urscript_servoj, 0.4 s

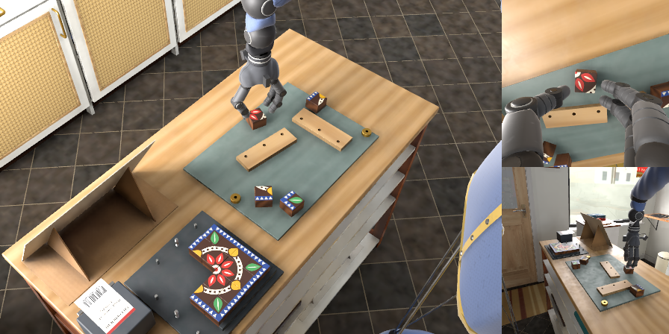R joints 97 55 -122 104 -64 -2 -88, 701 -419 78, 0 1 -100, -70 -72 0, 53, tips 0 -39 176, 15 37 178, -15 37 178. Torso joints 841. Base. Camera 396 608 1189, 18 -58 -79, -95 -31 1
servoj([1.6985, 0.9584, -2.1302, 1.8162, -1.1098, -0.0387, -1.5412])
rq_move(166)
set_thumb([0.000, -0.039, 0.176])
set_index([0.015, 0.037, 0.178])
set_middle([-0.015, 0.037, 0.178])
set_torso([0.841])
set_base([0.000, 0.000, 0.0000])

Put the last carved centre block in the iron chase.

servoj([1.6956, 0.9582, -2.1310, 1.8146, -1.1092, -0.0465, -1.5371])
rq_move(167)
set_thumb([0.000, -0.038, 0.176])
set_base([0.000, 0.000, -0.0007])
